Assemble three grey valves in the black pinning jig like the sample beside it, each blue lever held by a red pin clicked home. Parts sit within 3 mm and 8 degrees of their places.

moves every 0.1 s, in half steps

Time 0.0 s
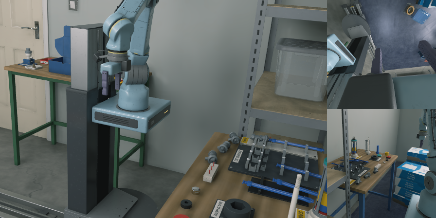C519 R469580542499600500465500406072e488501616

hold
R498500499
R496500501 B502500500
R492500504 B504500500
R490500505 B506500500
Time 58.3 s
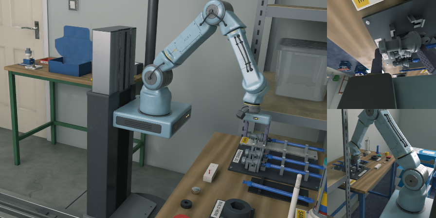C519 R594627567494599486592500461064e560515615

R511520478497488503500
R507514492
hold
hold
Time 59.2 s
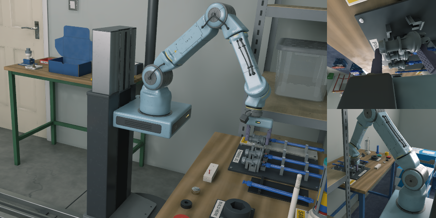C519 R595629565494599485594501465064e562518613

R501520498497500501500
R501524498
R500520500
R498516499
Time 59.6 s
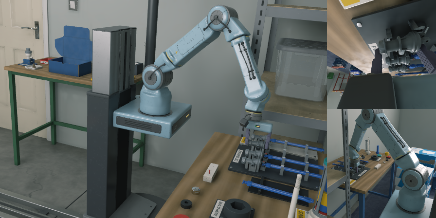C519 R595633565493598484594501465064e565520612

R498514499
R500510500
hold
hold
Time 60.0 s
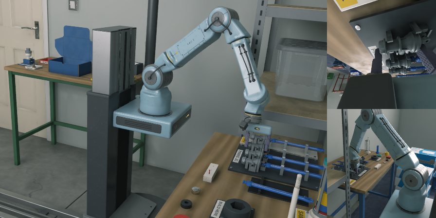C519 R595635565493598484594501465064e565522611

hold
R498500499500500500510
hold
R500498500
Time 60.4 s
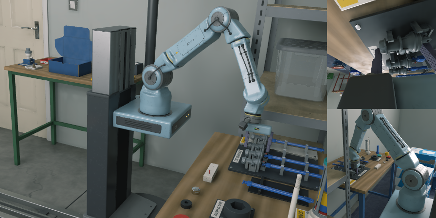C519 R595635564493598484594500465072e565522611

hold
hold
R497500501
R495500503
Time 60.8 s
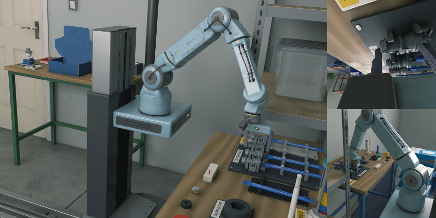C519 R595635565493598484594500465072e565521611

hold
R498500499
hold
hold
R500480500
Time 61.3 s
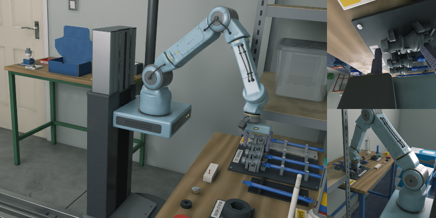C519 R594635565493598484594501465072e565521611

R499462496501504498460e485480512
R497458472503520492460
R495466444506540489460
R493482424509554484460
